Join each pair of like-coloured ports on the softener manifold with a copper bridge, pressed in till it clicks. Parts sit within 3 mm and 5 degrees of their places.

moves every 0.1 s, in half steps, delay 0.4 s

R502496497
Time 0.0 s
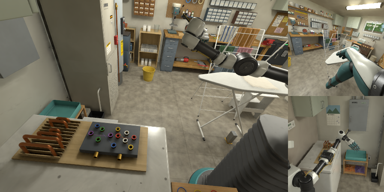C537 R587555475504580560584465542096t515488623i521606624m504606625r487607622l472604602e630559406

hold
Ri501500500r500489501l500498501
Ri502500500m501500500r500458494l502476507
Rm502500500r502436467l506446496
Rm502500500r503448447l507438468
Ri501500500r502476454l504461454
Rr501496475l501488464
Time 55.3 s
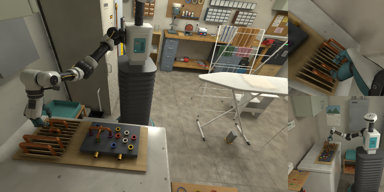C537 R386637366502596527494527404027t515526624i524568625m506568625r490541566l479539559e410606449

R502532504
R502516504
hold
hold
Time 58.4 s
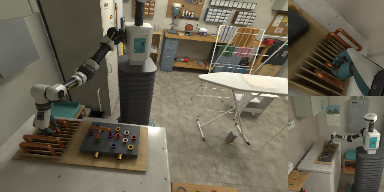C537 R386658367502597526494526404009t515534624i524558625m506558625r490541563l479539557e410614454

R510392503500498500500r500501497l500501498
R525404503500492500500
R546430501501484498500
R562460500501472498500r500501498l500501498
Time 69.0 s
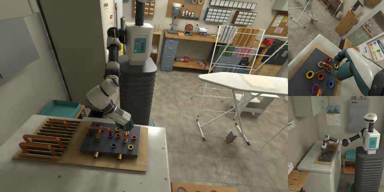C537 R481637360502600495599497487026t515527624i524567625m506568625r490541565l478540559e455610438

R416498497488536489500
R415496496488538489500
R415498496488538489500
R414498497488538489500
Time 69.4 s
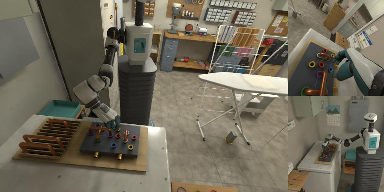C537 R467636359507599488593490466027t515526625i524568625m506568625r490540566l478540559e444617443

R415498496488536489500
R415498496488536489500
R415498496488536489500
R416498497488538489500
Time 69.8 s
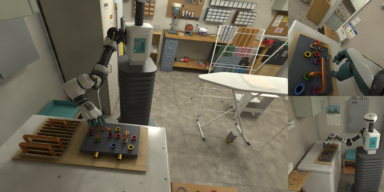C537 R450636357510597478581480445027t515526625i524568625m506568625r490540566l478540559e428622452

R416498497488538489500
R416498497488538489500
R416498497487536491500
R415498496487538491500
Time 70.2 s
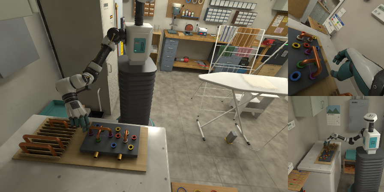C537 R433636356510594468563469429027t515526625i524568625m506568625r490540566l478540559e414623461

R415498496488538489500
R417498495488538489500
R417498495487536491500
R417498495489536492500
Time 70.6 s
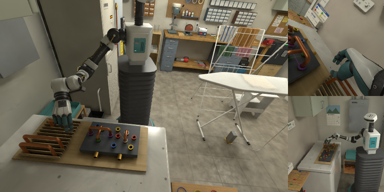C537 R414637354507590457538458418027t515526625i524568625m506568625r490540566l478540559e401621472

R422498496490536490500
R436502496490534490500
R455510497490528493500
R470520498495516497500
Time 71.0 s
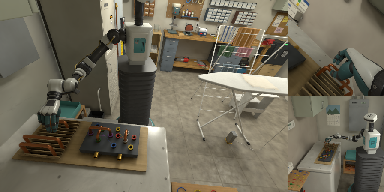C537 R399636352503586450517450415027t515526625i524568625m506568625r490540566l478540559e397620476

R481524499
R492516501
hold
hold
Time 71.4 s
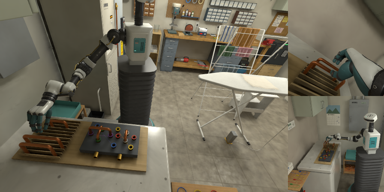C537 R386639351497583445495444417027t515526625i524568625m506568625r490540566l478540559e397621478

hold
hold
R502510494
R501522488499502502500
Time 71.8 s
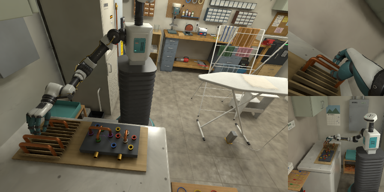C537 R385641351497583445495445417027t515526625i524568625m506568625r490540566l478540559e397621477

R502528484
R502520487
R501510491
R501502498
hold
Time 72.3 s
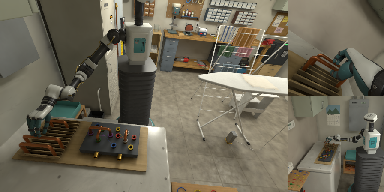C537 R385645349496583444495444417027t515526625i524568625m506568625r490540566l478540559e401623475

hold
hold
Rt500506500i500496501m500495500
hold
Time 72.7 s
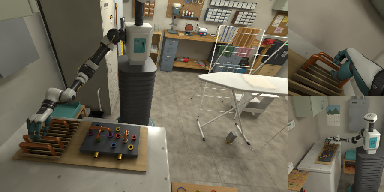C537 R385647348496583444495444417027t515526625i524568625m506568625r490540566l478540559e403623473

Rt500506500i500495500m500495500
Rt500505500i499493500m500495500
Rt500505500i500493500m500495500
Rt500505500i500494500m500495500
Rt500504499i500497499m500498499
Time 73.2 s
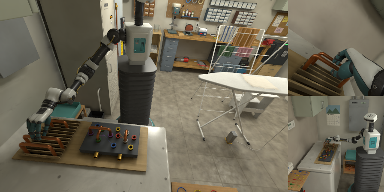C537 R385647348496583444495444417020t515530625i524565626m506564625r490540566l478540559e403623473

Rt501513495i498493497m500495497r500501498l501500498
Rt502522491i497490495m499491495r500500497
Rt502524490i498488495m499490495l501500497
R503492502r500500497
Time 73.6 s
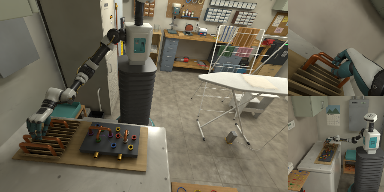C537 R385647348496583444495444417012t515533625i524560626m506560626r490540566l478540559e403623473

R503478502i498488496r500500497l500500498
R502458504r500500497l500500498
R502428504r500500497l500500498
R502408504
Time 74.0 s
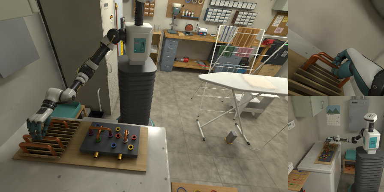C537 R385647348496583444495444417009t515535624i524559625m506559625r490540563l479540557e403623473

R502388504m500490495r500501497l500501498
R506384502
R524396497500506500500
R550418492500514500500r500501498l500501498
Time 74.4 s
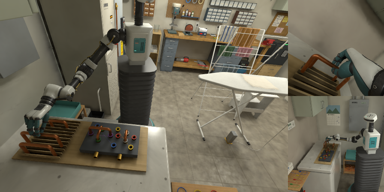C537 R385636348496583444495444417009t515535624i523559626m506559625r490540560l479540554e399620474

R583454483500524500500
R605480477500532500500
R619496474500538500500r499501499
R623498472500540500500
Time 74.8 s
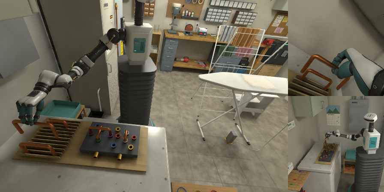C537 R387619348495583445493444417009t515535624i523559626m507559625r490541558l478541553e395615472

R622498474500538500500
R622500474500538500500
R621498475499538502500
R618498476499536502500
